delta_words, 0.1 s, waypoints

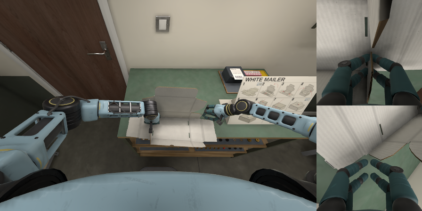R 298 641 337, -45 84 28, -72 -54 43, 4, tips 19 -10 131, 19 10 131, -19 10 131, -19 -10 131. L -35 668 306, 1 98 21, -100 -1 5, 0, tips 19 9 130, 19 -4 129, -19 -8 129, -19 5 129. Base. Head 0 58. Camera 1539, 0 85 53, 100 0 0

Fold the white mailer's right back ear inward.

R left 46 down 16 away 46 tipaway 4 tipleft 8 open 1t500500500i500501500m500500501r500499500 L right 1 down 8 tipnear 1t500483491i500525483m500527483r500474484 B500500500 E505499
